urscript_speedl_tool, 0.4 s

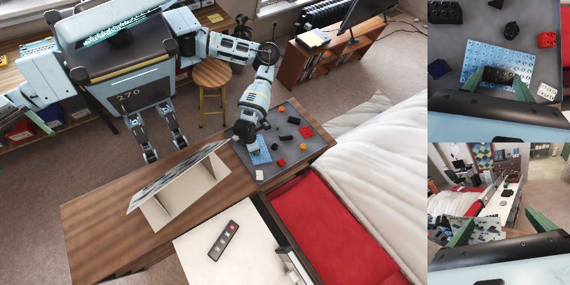R -429 406 206, 75 34 -56, -59 -2 -81, 110. L 210 861 451, 40 91 8, 21 0 -98, 62. Base. Camera 896, 1 87 48, 100 -1 0

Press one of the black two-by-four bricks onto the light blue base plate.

speedl(in_tool([0.000, 0.000, 0.000, 0.00, 0.00, 0.00]), a=5) # right
rq_move(0) # right
speedl(in_tool([-0.005, 0.000, 0.012, 0.00, 0.00, 0.00]), a=5) # left
rq_move(133) # left
set_base([0.000, 0.000, 0.000])
